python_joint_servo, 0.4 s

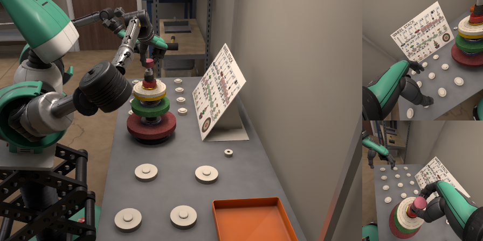R joints 138 34 -91 106 109 -62 45, 445 58 1107, -15 21 -96, 81 59 0, 32, tips 15 23 124, 24 70 126, 6 69 125, -10 42 56, -22 42 51. L joints 110 106 -75 125 106 -71 9, 407 354 998, -4 -16 -99, -97 26 0, 80, tips 15 1 124, 24 -94 125, 6 -95 125, -10 -40 66, -22 -39 59. Torso joints 167. Base. Camera 299 -1087 1574, 19 82 -53, 97 -22 0
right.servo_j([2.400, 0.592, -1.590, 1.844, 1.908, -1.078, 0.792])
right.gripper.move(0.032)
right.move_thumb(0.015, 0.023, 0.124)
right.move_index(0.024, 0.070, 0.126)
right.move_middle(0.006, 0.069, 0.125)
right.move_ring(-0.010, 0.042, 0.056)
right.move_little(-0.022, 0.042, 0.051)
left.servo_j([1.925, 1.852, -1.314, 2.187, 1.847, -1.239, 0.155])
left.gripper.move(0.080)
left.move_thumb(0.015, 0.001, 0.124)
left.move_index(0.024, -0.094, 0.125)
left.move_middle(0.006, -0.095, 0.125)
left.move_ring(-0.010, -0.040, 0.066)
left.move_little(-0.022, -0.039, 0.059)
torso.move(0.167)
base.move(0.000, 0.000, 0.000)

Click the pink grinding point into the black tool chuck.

right.servo_j([2.396, 0.592, -1.593, 1.850, 1.901, -1.073, 0.796])
right.gripper.move(0.017)
right.move_thumb(0.019, 0.056, 0.112)
right.move_index(0.022, 0.052, 0.120)
right.move_middle(0.006, 0.053, 0.119)
right.move_little(-0.021, 0.041, 0.051)
left.move_ring(-0.010, -0.040, 0.065)
left.move_little(-0.021, -0.040, 0.060)
